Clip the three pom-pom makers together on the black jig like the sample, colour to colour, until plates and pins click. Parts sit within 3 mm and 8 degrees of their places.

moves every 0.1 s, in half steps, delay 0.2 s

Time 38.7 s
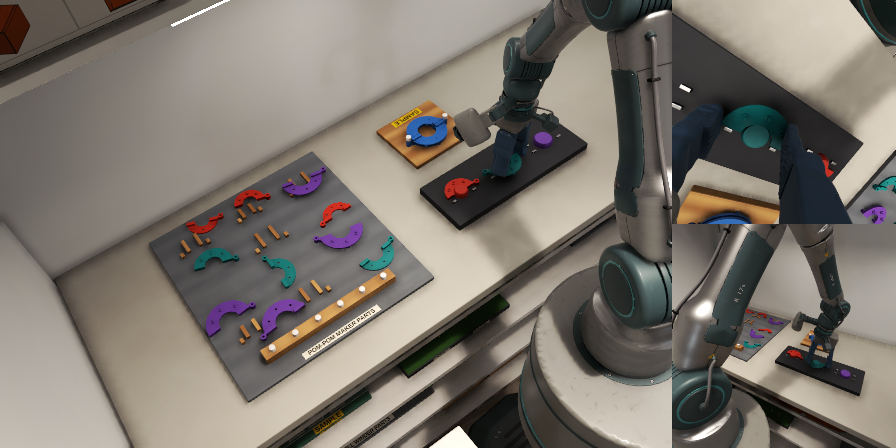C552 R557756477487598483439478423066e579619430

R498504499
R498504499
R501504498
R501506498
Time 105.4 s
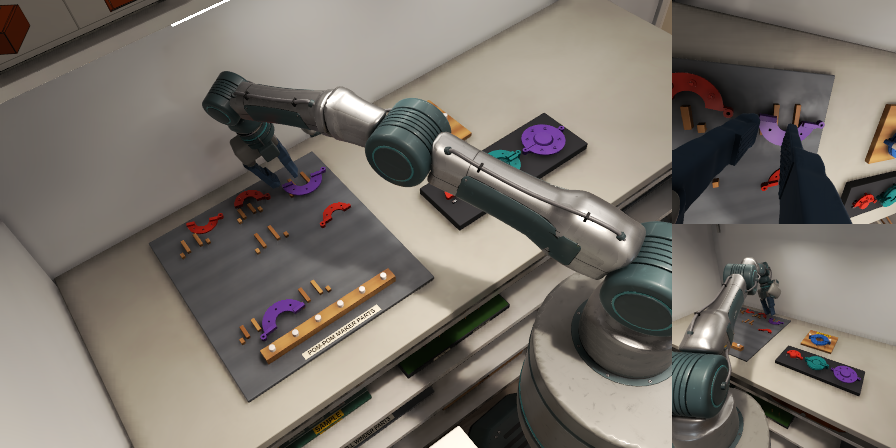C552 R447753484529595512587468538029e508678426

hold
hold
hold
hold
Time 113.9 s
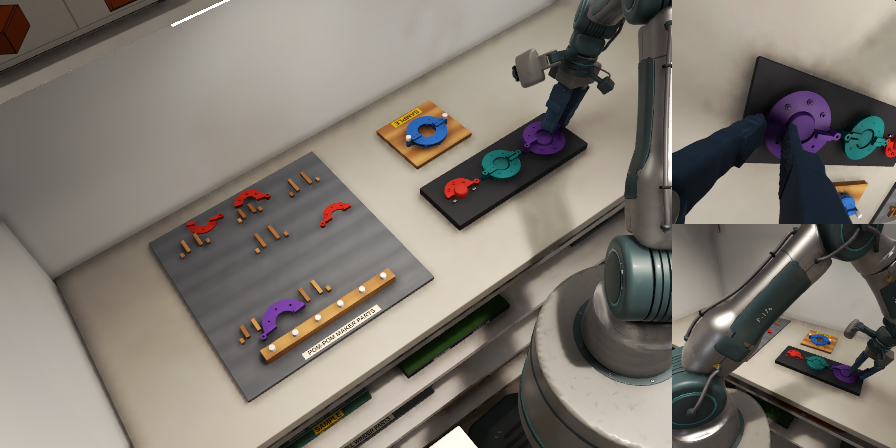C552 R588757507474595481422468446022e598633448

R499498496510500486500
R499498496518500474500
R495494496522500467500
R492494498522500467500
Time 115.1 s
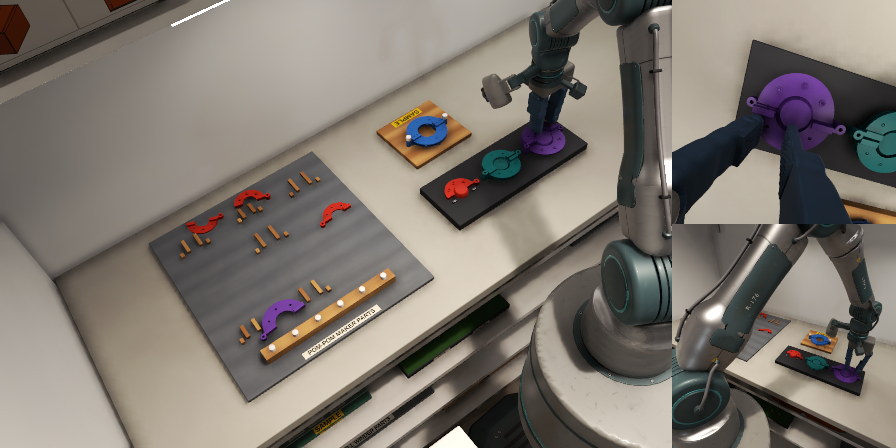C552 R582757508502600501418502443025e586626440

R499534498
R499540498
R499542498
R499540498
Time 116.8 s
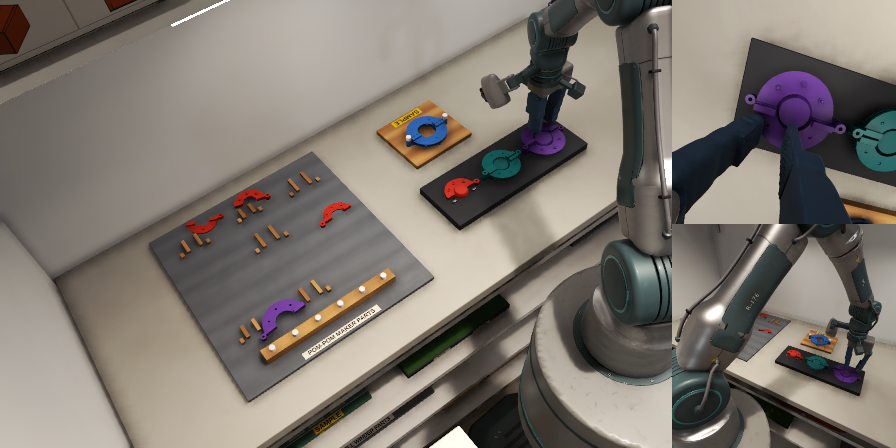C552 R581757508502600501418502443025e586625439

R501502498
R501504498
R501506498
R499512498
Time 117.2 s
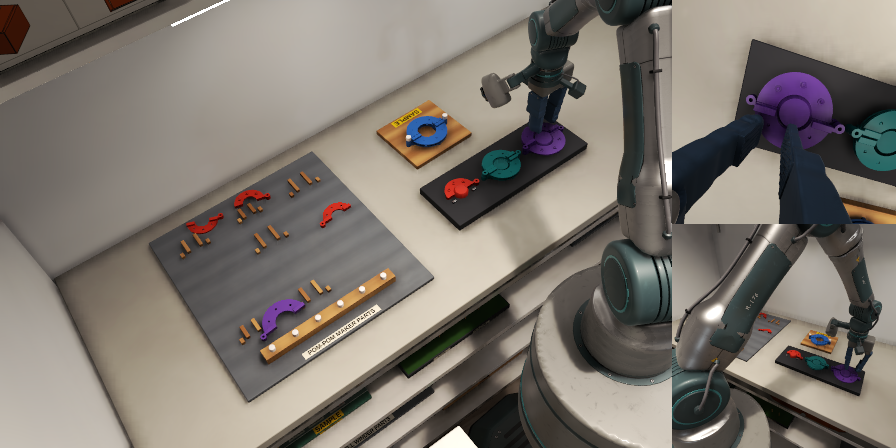C552 R582756508502600501418502443025e586625439

R499518498
R501526498
R501534498
R501540498
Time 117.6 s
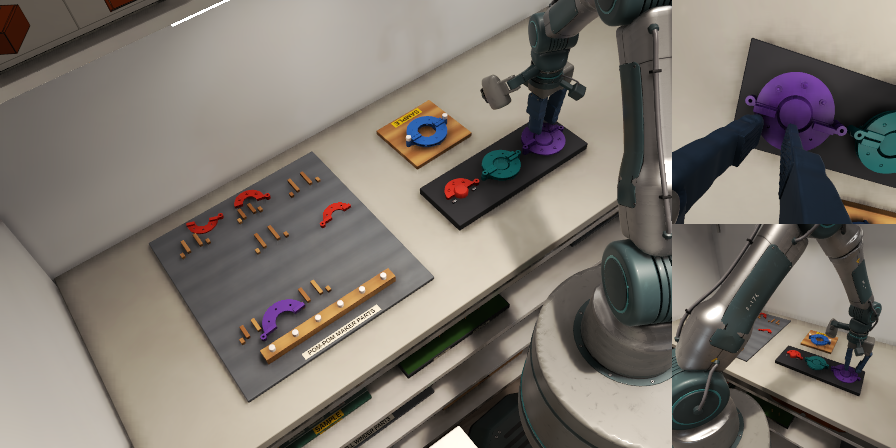C552 R582757508502600502418503443025e586626440

hold
hold
R499530498
R499518498
R499508498
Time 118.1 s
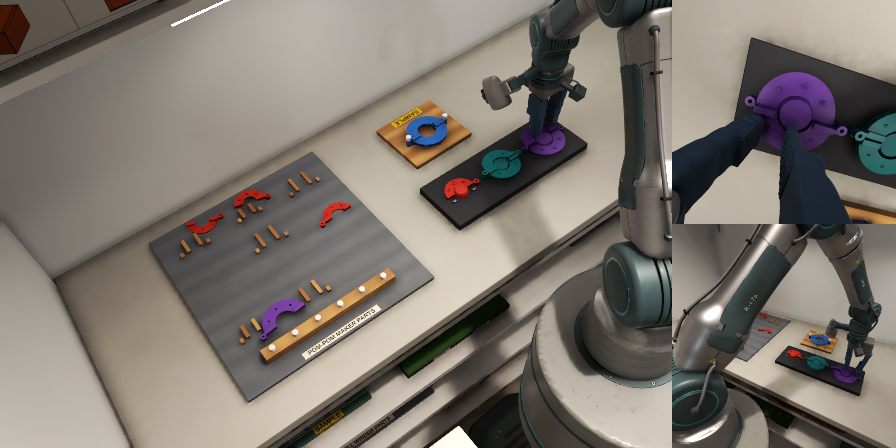C552 R582758508501600502418502443025e586627441

R499500498
hold
hold
hold
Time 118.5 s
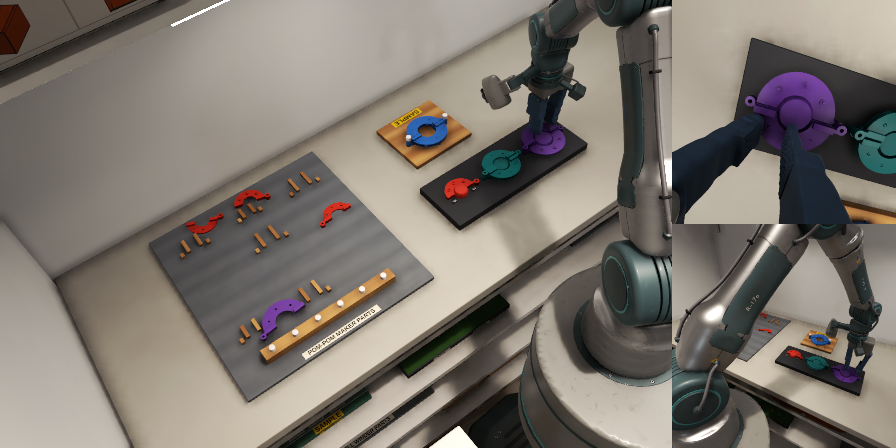C552 R582758508502600501418502443025e586626440

R499488496
R499476496
R494464492500494500500
R484462485500488500500
R461472468499474502500
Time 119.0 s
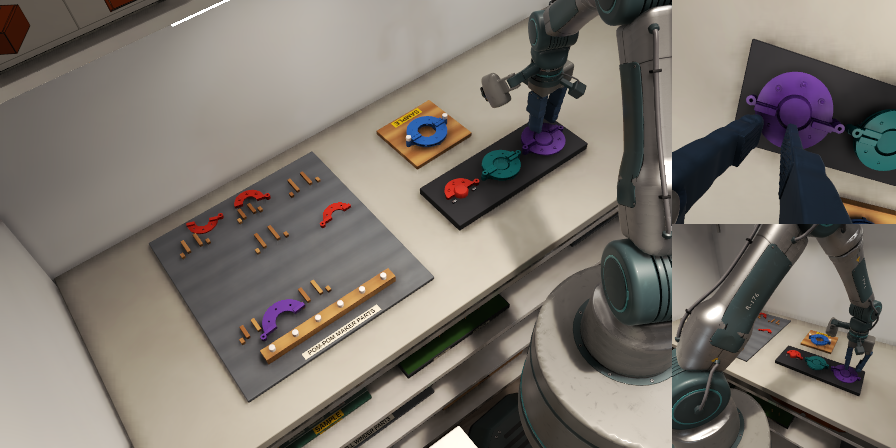C552 R582756508502600501418502443025e586625439

R438486448499458502500
R412494430498438501500
R397496418497426503500
R389498409495420503500
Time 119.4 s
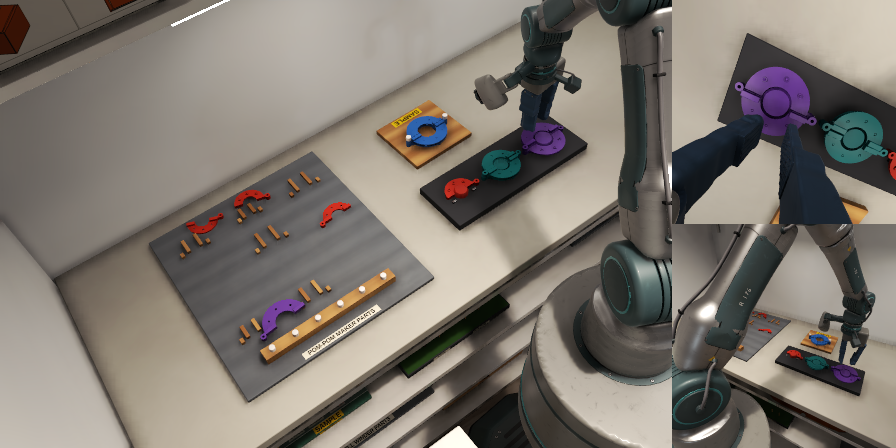C552 R574750502501600501430502429025e583621433

R386498406495418503500
R384498406493418502500
R384498404493418502503
R384498406494416500500
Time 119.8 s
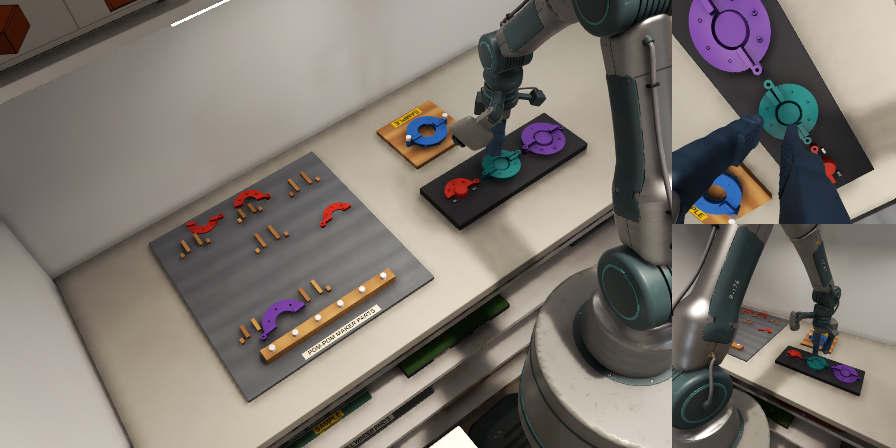C552 R551750485500600499479499402025e573616424

R386496406494416500506
R386498406492418500500
R386498406492418500505
R386500406494416498500
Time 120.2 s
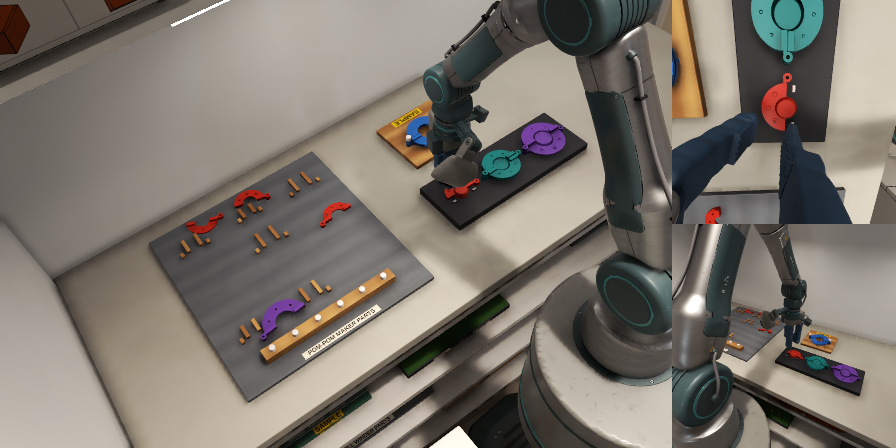C552 R527750465503600496538495408031e562615415

R385498408496416499504
R385498408497418497500
R385498410497418497503
R385498410497418497500
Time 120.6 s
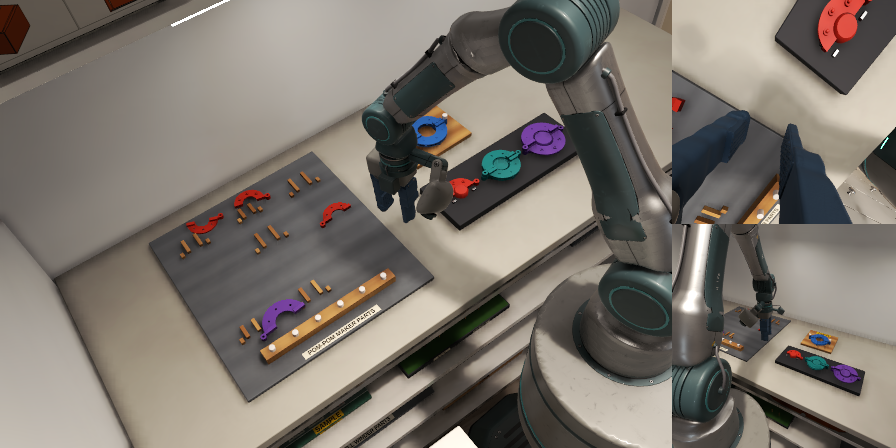C552 R503750446508600496584491446040e549617407

R387500410497418497500
R387500410499416496500
R386498412499416496500
R386498412501418498500
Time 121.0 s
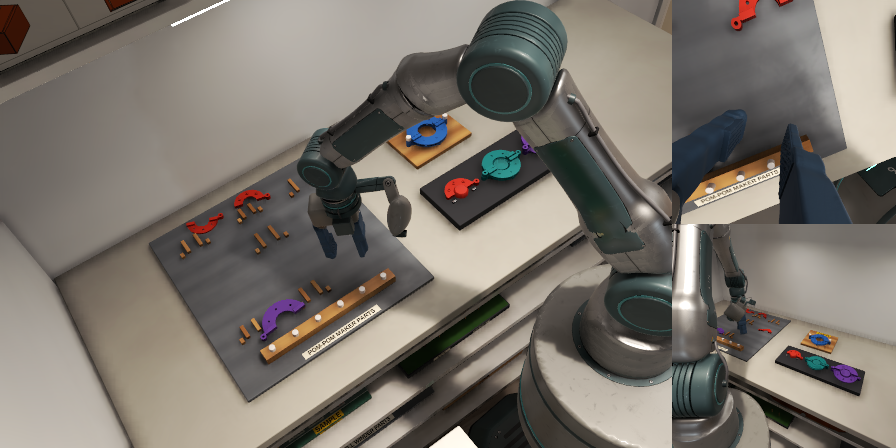C552 R479750427514599501599486503043e535622398

R389498415501422498500
R404498424501430498500
R420502439500442500500
R447510460501460502500
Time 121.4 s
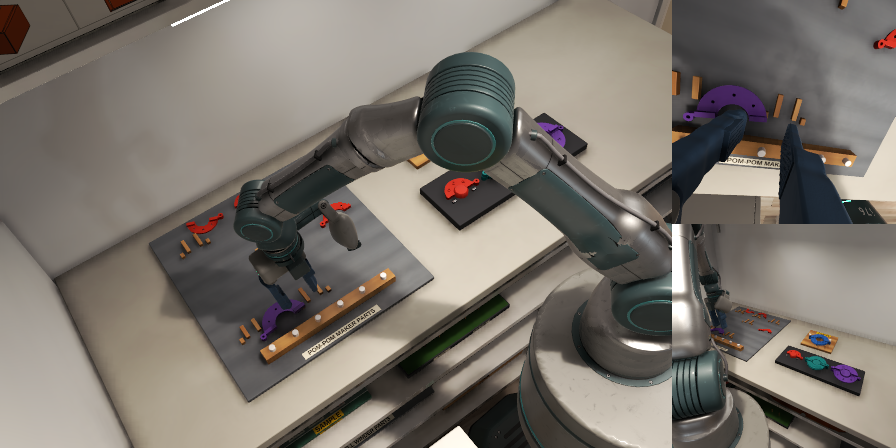C552 R455750408514598510580482558043e522630387

R469518476501478502500
R488520490499490502500
R496516499
R504510501
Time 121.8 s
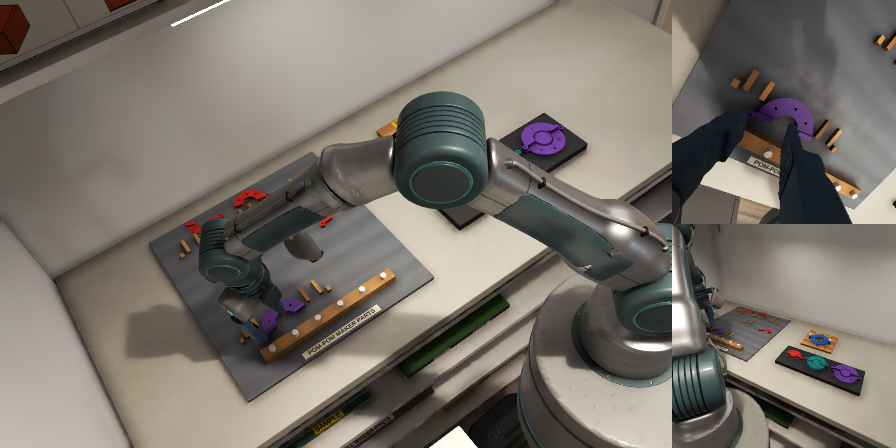C552 R443753399511598516557481580043e515637381

hold
hold
hold
R502496501
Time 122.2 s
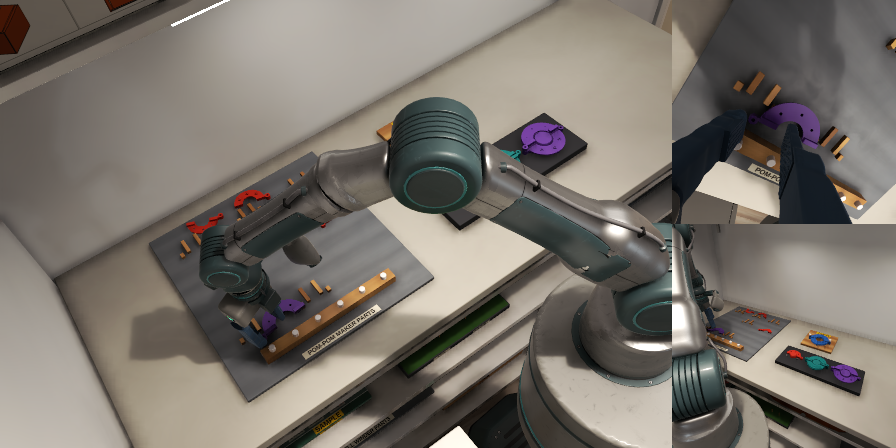C552 R442755398511598515556481581043e514638381

hold
R504496501
hold
R504496501
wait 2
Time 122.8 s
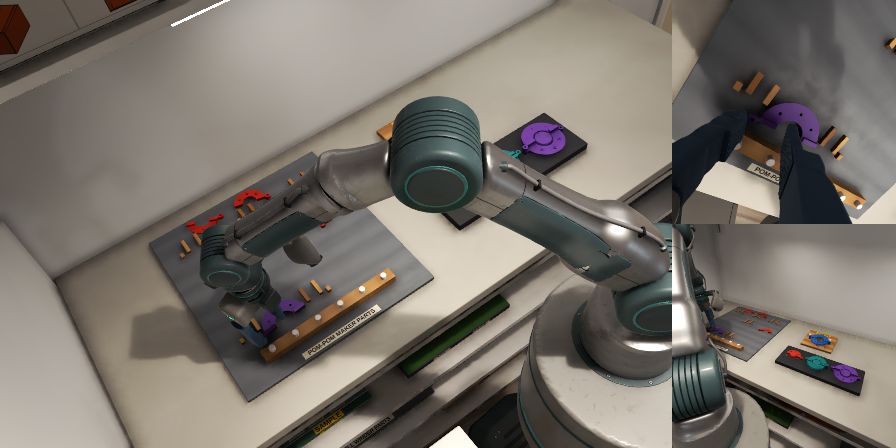C552 R442755399511598515556482581043e514638381

R497502503
R492508506
R490512505
R495510503
R500510500
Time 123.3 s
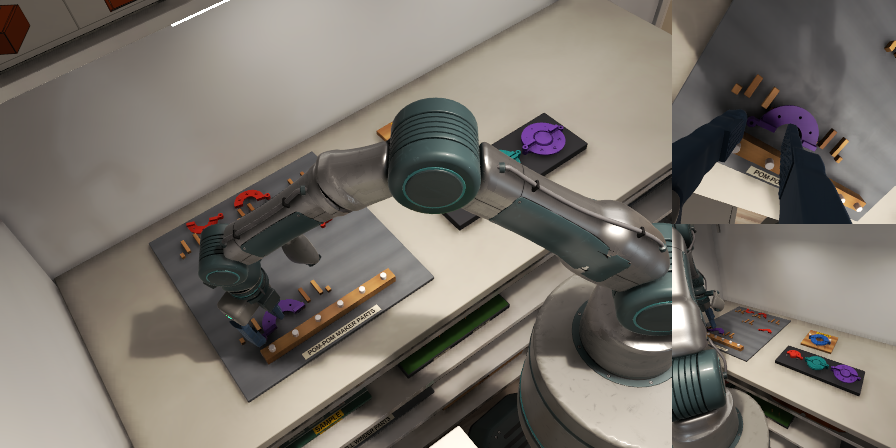C552 R441756399511598515556481580043e513639381

R502512501
R502512499
R501508498500500500496
R501504498
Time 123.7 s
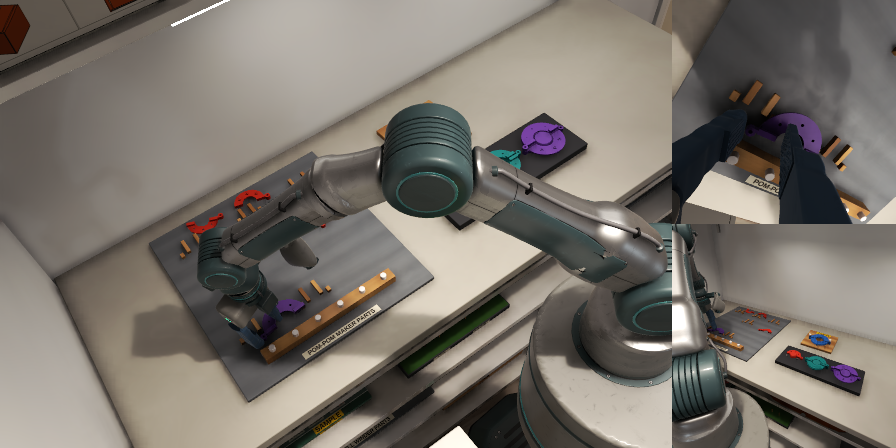C552 R440759400511598515556481581043e511641382

R501502498
hold
R502500499
R502500499500500500494
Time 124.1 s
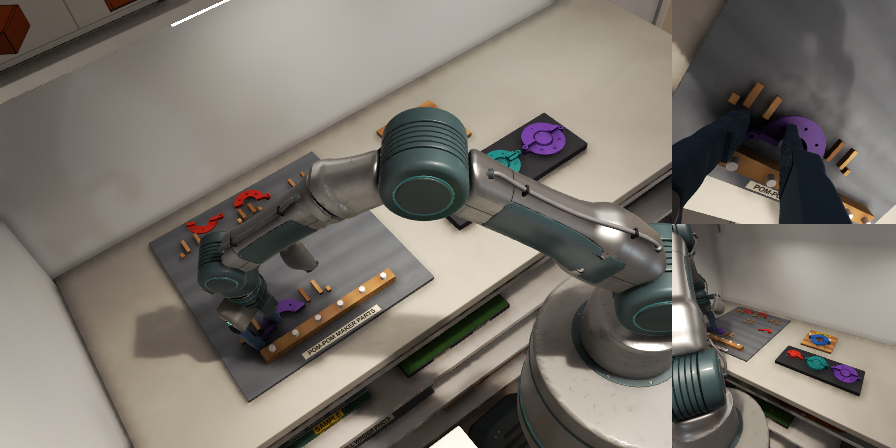C552 R440761399511598515556481580039e511642382

hold
hold
hold
R502500499500500500496
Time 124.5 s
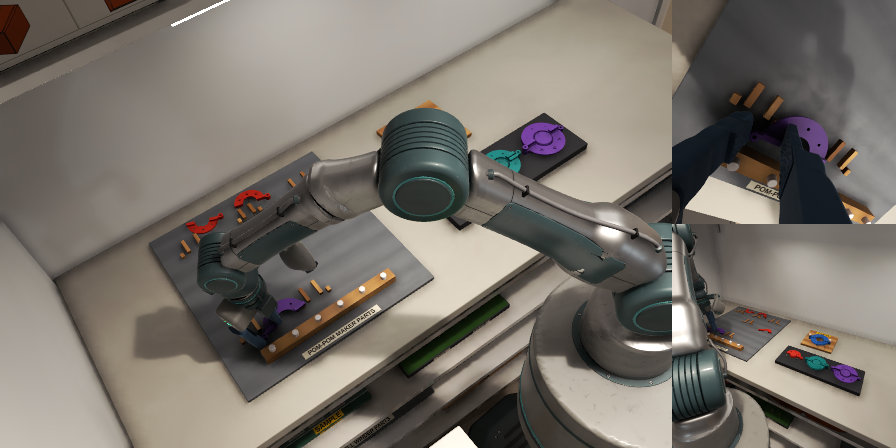C552 R440761399511598515556481580036e510643381

hold
hold
hold
R504488501
R504476501
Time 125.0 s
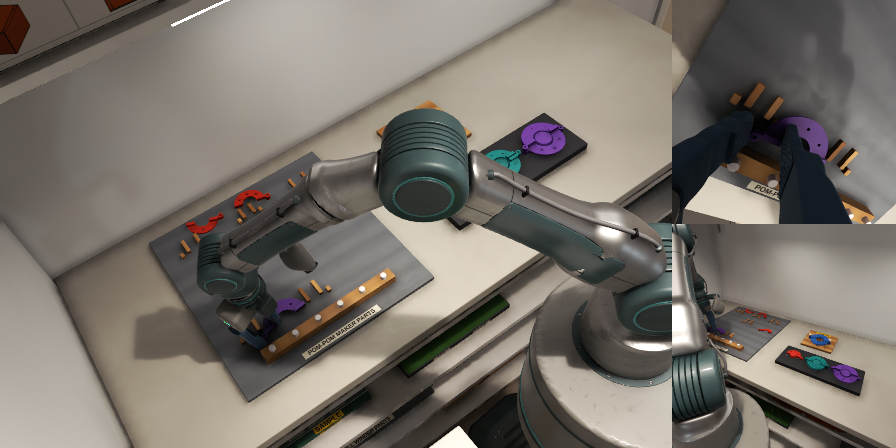C552 R440761399511598516556481580036e510643381

R508458502499504502500
R515448506500508500500
R534446520500518500500
R555456533500530500500
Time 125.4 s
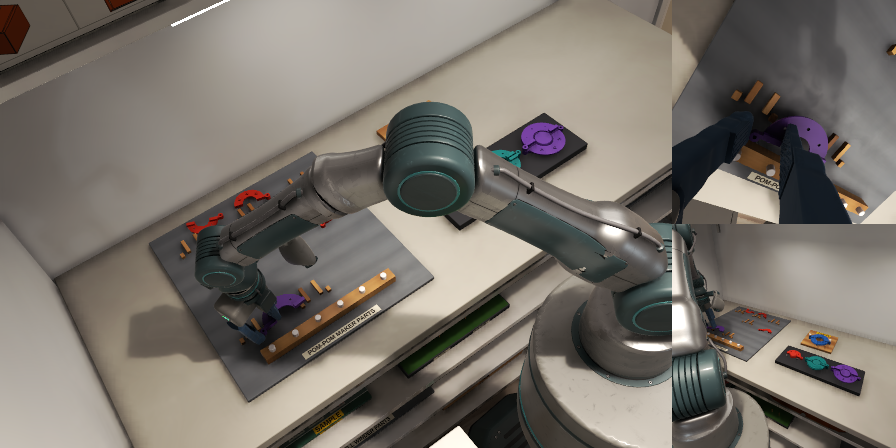C552 R440755400511598515558481579036e512640381

R581472551500546500500
R602486565501560498500
R616494574501568498500
R622496575501572498500
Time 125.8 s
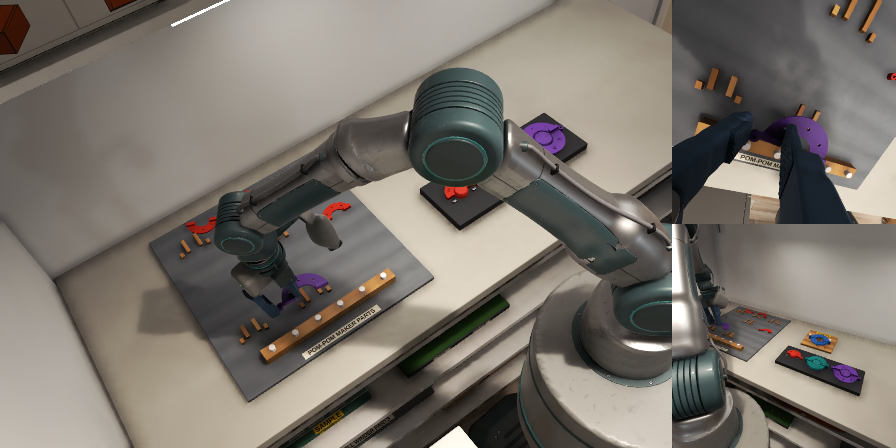C552 R453748408514598512577482562036e520632385

R623496578501572498500
R623498578501572498500
R621498577501574498500
R621498577501574498500
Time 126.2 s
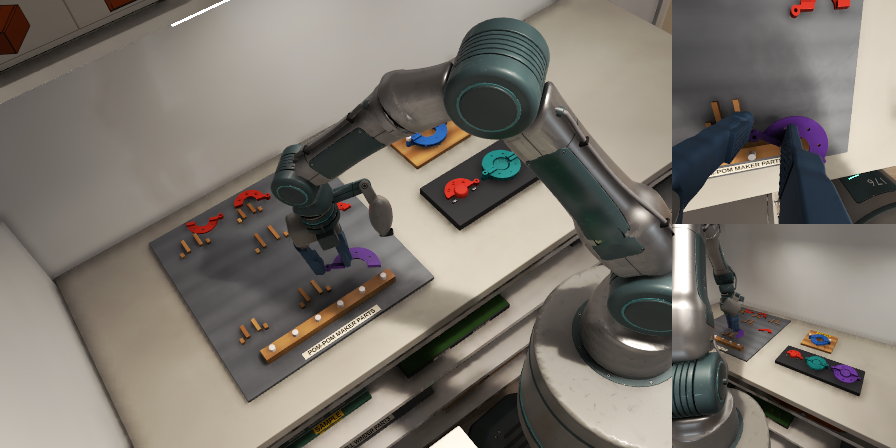C552 R478748424518598503597482516036e532623395

R621496579501572498500
R623496580501572498500
R621496579501572498500
R621498579501572498500
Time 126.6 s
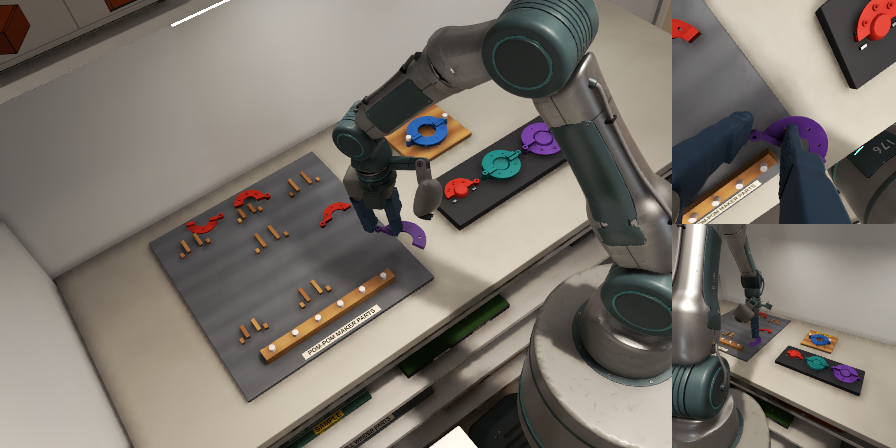C552 R503748441517598493591482464036e545618405

R621498579501574498500
R620498581501574498500
R618498580501572498500
R618498580501572498500
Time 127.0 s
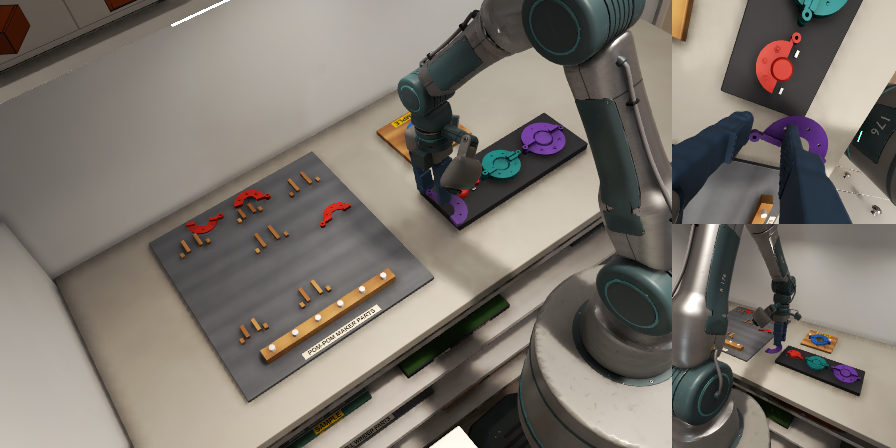C552 R528748457511598484559481422036e559616414

R618498580501572498500
R619498583501572498500
R618498582501572498500
R618498582501572498500
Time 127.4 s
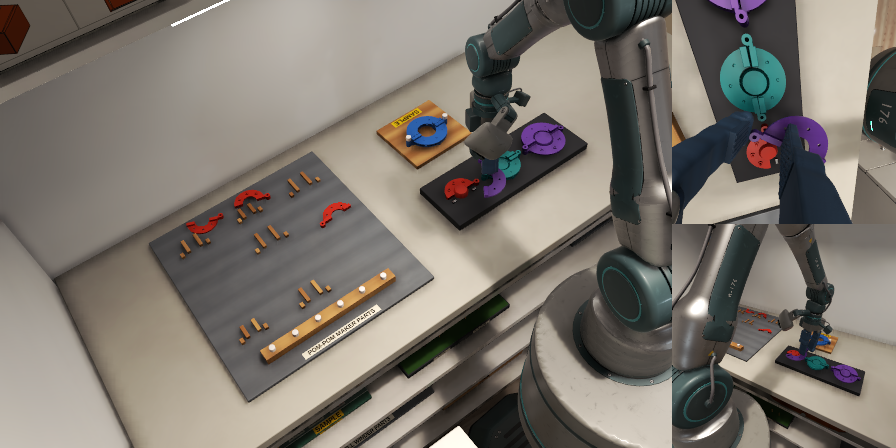C552 R553748474501598480512480403036e572616423

R616498582501572496500
R610498578503568497500
R595498567502558499500
R578502554502546499500
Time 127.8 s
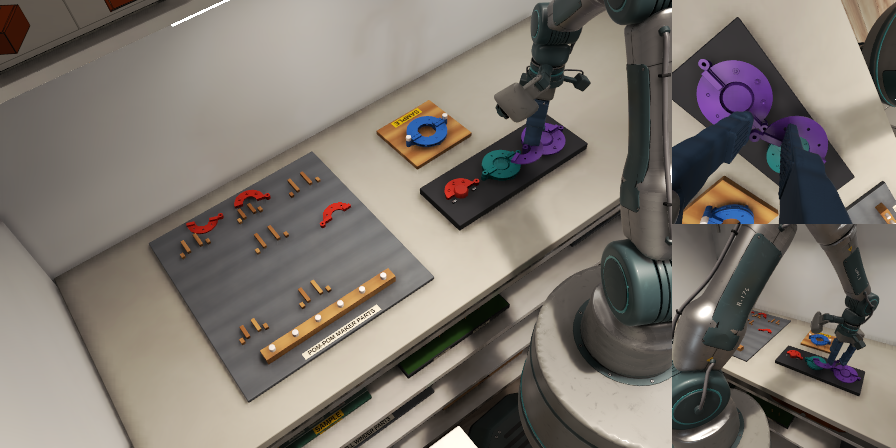C552 R578748491492598481461480410036e586620432

R551512538501532498500
R529518523501518498500
R510520509
R504516501502502499500
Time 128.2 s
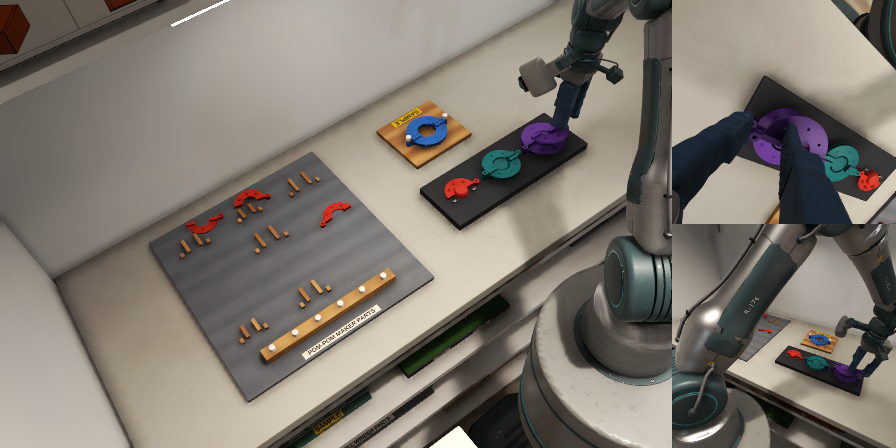C552 R592750502487598485435480426036e595624438

R501508498
hold
R499498498
hold
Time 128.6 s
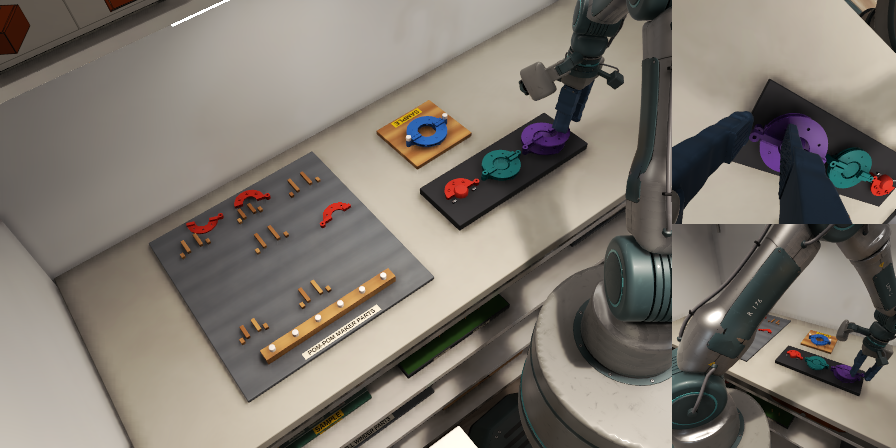C552 R593753502487598486434481428036e596626440

hold
hold
R499498498
R497498495
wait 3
R499504498500498500500
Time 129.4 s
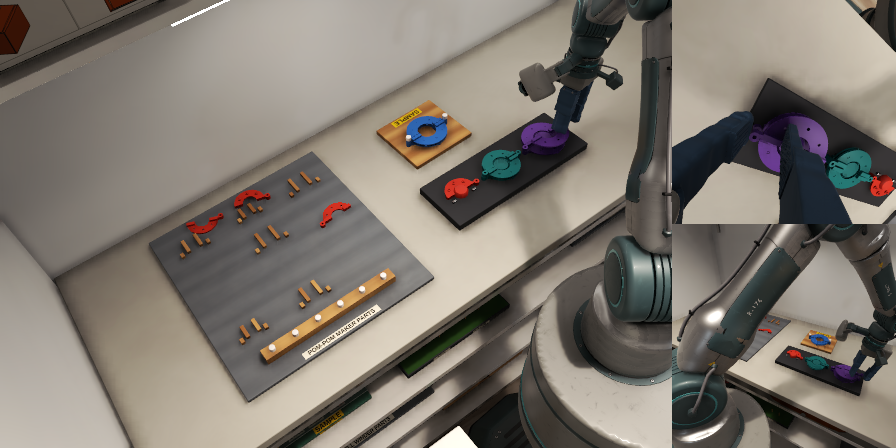C552 R592753502487598486434481427036e596626440

R497510497500496500500
R497512497500496500500
R499508498
R498504499
R496502499
